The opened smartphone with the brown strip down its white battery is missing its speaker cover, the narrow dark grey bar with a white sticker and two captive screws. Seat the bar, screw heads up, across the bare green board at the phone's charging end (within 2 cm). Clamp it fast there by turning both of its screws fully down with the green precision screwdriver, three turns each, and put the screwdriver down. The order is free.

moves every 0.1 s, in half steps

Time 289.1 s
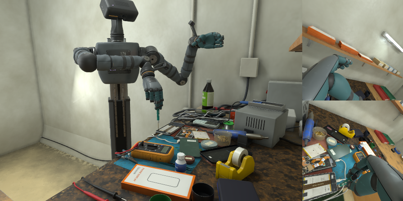C513 R508554459507600499536496407003t515537625i525555626m506553625r490542559l478541554e434506452 L564483480461524411413523544096t515512623i521394624m504394625r487393622l472396602e549536563

R504502495500412500500
R505502496502412499500t500506498
R506502498502414499500r500500499l500500499e452488489
R506502498500418500500
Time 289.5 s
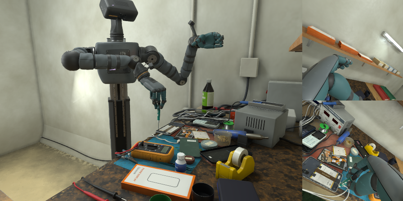C513 R509553459506600503586497448002t515537625i525555626m506553625r490542560l479541554e421503448 L564483480461524411413523544096t515512623i521394624m504394625r487393622l472396602e549536563

R503504498500424500500e479482496
R503504498502428499500
R503500498502430499500
R504500499500430500500
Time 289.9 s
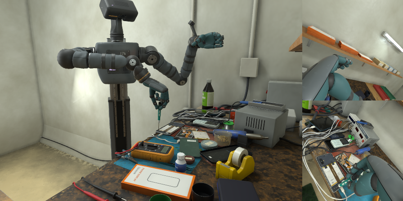C513 R510553460503600506600497500002t515537624i525555626m506553625r490542559l478541554e419503448 L564483480461524411413523544096t515512623i521394624m504394625r487393622l472396602e549536563

R503504500499428498500
R501506502500426497500
R501504502502446499500
R502502499500476500500
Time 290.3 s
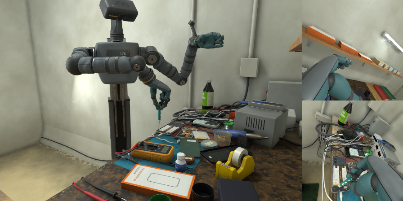C513 R511554460500600508588496547002t515537624i525555626m506553625r490542559l478541554e426509450 L564483480461524411413523544096t515512623i521394624m504394625r487393622l472396602e549536563

Rt500505499m500499500
hold
R498504497r500500501l501500501
R498506497m500498499
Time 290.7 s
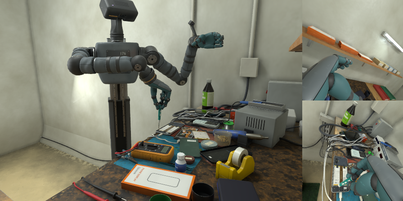C513 R510554460500600507587496549003t514537625i525555626m506554625r490542559l478541554e426509450 L564483480461524411413523544096t515512623i521394624m504394625r487393622l472396602e549536563

R495510496
R495512496
R498512497
R498510497
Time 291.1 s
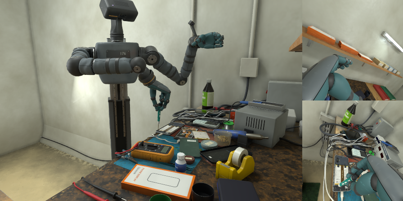C513 R510555461500600507587496549002t514537625i525555626m506553625r490542560l479540555e426510450 L564483480461524411413523544096t515512623i521394624m504394625r487393622l472396602e549536563

hold
R499506496
hold
Rt501506498
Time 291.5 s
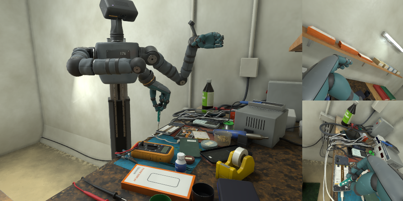C513 R510556461500600507587496549002t514537625i525555626m506553625r490542560l479540555e426510450 L564483480461524411413523544096t515512623i521394624m504394625r487393622l472396602e549536563

R500502497m500498499r500500499
R500496497l500500499
R499494496
R499492496t500505499
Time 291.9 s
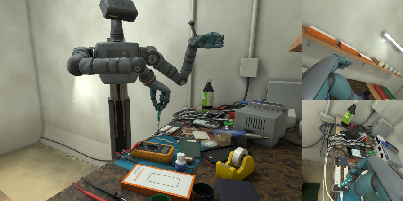C513 R510555461500600507587497549002t515537625i525555626m506553625r490542560l479540554e426509450 L564483480461524411413523544096t515512623i521394624m504394625r487393622l472396602e549536563

hold
R499500498r500500501l500500501
Rt500505498m500499500
hold
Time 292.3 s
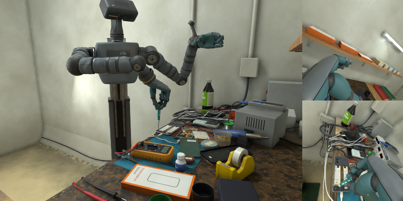C513 R510554461500600507587497549003t515537625i525555626m506553625r490542560l478540554e426509450 L564483480461524411413523544096t515512623i521394624m504394625r487393622l472396602e549536563

hold
R500504493
R500508493
R500512493
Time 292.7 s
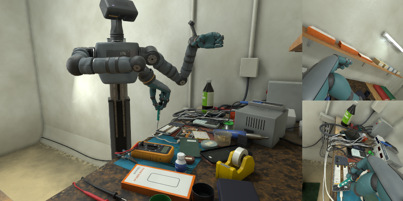C513 R510554460500600507587497549003t514537624i525555626m506554625r490542560l478540555e426509450 L564483480461524411413523544096t515512623i521394624m504394625r487393622l472396602e549536563

R499512496
R500510497
hold
hold
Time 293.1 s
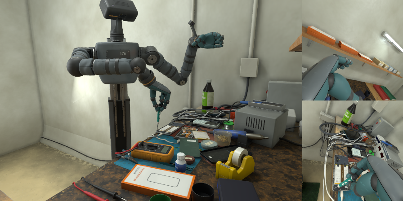C513 R510556460500600507587496549003t514537624i525555626m506554625r490542560l478540555e426510450 L564483480461524411413523544096t515512623i521394624m504394625r487393622l472396602e549536563

R498498497
R498494497
R499492496e498484497
R499494496
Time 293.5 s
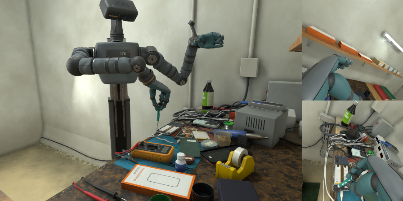C513 R510554460500600507587497549003t514537624i525555626m506554625r490542560l478540555e426509450 L564483480461524411413523544096t515512623i521394624m504394625r487393622l472396602e549536563

hold
R500500497
hold
R500502497
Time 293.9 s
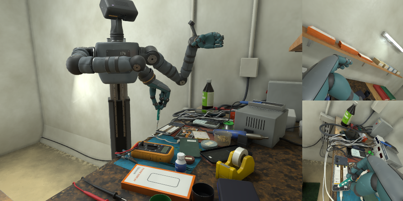C513 R510554460500600507587497549003t514537624i525555626m506554625r490542560l478540555e426508450 L564483480461524411413523544096t515512623i521394624m504394625r487393622l472396602e549536563

R500504497
R504506499
R510510500
R507512500
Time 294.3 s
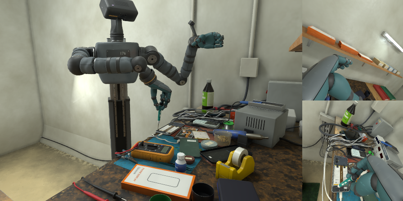C513 R511555461500600507587497549003t514537624i525555626m506554625r490542560l478540555e427509450 L564483480461524411413523544096t515512623i521394624m504394625r487393622l472396602e549536563

R502512496
R499508496
hold
hold
R498506494500526500500t501506499m500498499
